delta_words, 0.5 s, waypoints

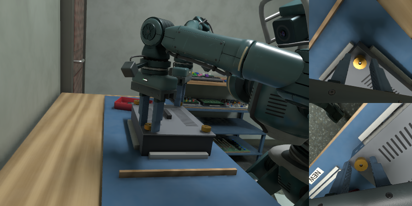R 105 182 783, 1 100 0, -34 0 -94, 37. L 6 183 521, 0 100 0, -64 0 77, 37. Base. Camera 272, 2 24 97, 100 -10 0

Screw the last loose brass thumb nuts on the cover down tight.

R right 0 ccw 65 L down 1 ccw 65 B500500500
